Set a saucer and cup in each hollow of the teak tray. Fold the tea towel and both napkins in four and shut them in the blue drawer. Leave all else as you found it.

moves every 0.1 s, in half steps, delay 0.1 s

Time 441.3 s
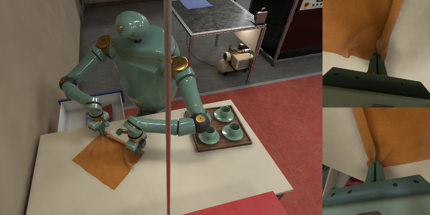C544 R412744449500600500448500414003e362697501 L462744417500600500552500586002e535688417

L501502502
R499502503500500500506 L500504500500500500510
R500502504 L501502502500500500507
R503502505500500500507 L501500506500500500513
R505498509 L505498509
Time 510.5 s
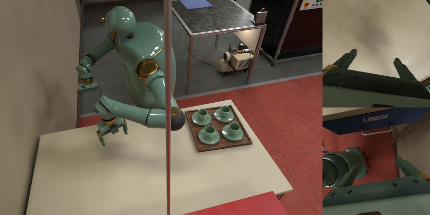C544 R385741508508593465405496468110e367714594 L436720421500600500583499555108e507668403

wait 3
E506499
E524497
E553494
E585490
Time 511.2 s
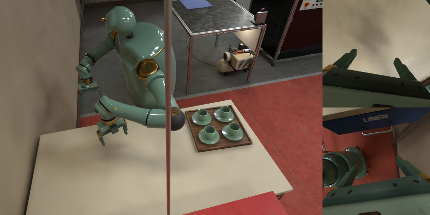C544 R385741508508594466405497468110e367714594 L436720421500600500583499555108e507668403

E614487
E637484
E652482
E660481
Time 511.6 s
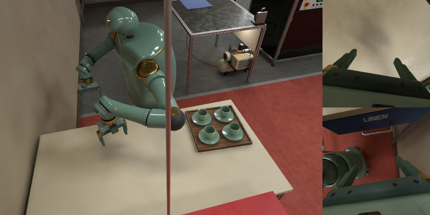C544 R385741508508594466405497468110e367714594 L436720421500600500583499555108e507668403

E658482
E646483
E626485
E598489
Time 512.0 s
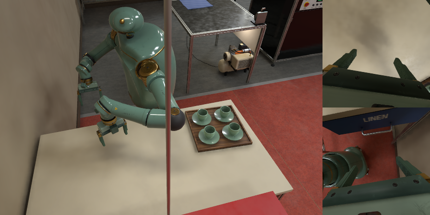C544 R385741508508594466405497468110e367714594 L436720421500600500583499555108e507668403

E565493
hold
hold
hold
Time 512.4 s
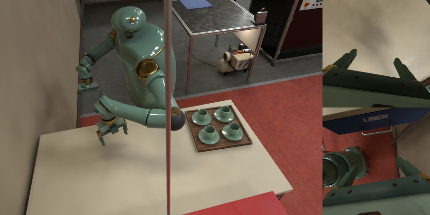C544 R385741508508594466405497468110e367714594 L436720421500600500583499555108e507668403

hold
hold
hold
hold
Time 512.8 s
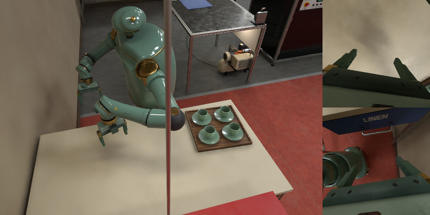C544 R385741508508594466405497468110e367714594 L436720421500600500583499555108e507668403

hold
hold
hold
hold
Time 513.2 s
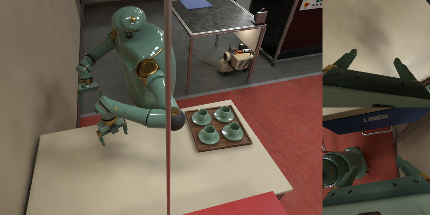C544 R385741508508594466405497468110e367714594 L436720421500600500583499555108e507668403

done
